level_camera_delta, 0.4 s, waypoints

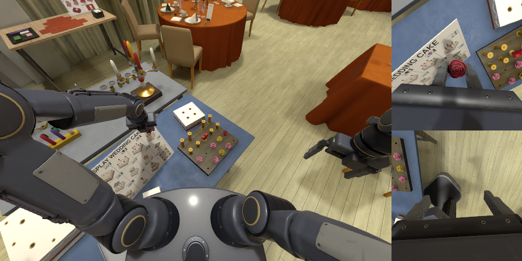R 431 448 167, 0 100 0, 84 0 -55, 110. L -227 559 385, -4 97 24, 98 -1 20, 34. Base. Head -1 56. Camera 829, 0 83 56, 100 0 0

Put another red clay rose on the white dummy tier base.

R500500500500500500500 L356483452499463500494 B500500500
